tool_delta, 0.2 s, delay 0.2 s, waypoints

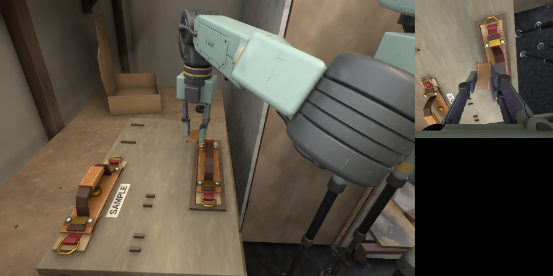R -14 307 513, -1 100 0, 97 1 -23, 28. Base. Camera 436, 3 53 84, 100 -6 0

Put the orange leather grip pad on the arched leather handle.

R488544502499500476490 B501500500
